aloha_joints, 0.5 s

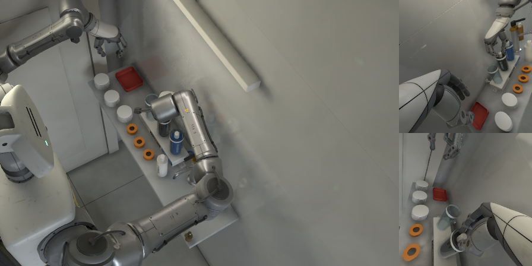R joints 68 10 -69 76 -132 57 -148, 552 225 169, 0 0 -100, 64 77 0, 14, tips 16 34 135, 26 64 136, 7 65 136, -11 45 64. L joints -5 54 18 122 67 -81 -7, 486 497 251, 0 0 -100, -91 41 0, 36, tips 14 -24 134, 25 -77 136, 7 -76 135, -11 -43 71. Torso joints 876. Base. Camera 81 -546 1600, 33 39 -86, 85 -53 8
[-0.080, 0.936, 0.307, 2.135, 1.174, -1.406, -0.118, 0.35, 0.014, -0.024, 0.134, 0.025, -0.077, 0.136, 0.007, -0.076, 0.135, -0.011, -0.043, 0.071, 1.194, 0.174, -1.208, 1.332, -2.304, 0.987, -2.584, 0.13, 0.016, 0.034, 0.135, 0.026, 0.064, 0.136, 0.007, 0.065, 0.136, -0.011, 0.045, 0.064, 0.876, 0.000, 0.000, 0.000]

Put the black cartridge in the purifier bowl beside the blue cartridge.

[-0.081, 0.936, 0.309, 2.138, 1.174, -1.407, -0.115, 0.35, 0.014, -0.024, 0.134, 0.025, -0.077, 0.136, 0.007, -0.076, 0.135, -0.011, -0.043, 0.071, 1.160, 0.318, -1.209, 1.665, -2.393, 1.137, -2.374, 0.31, 0.015, 0.025, 0.135, 0.025, 0.076, 0.136, 0.007, 0.076, 0.135, -0.011, 0.044, 0.069, 0.876, 0.000, 0.000, 0.000]
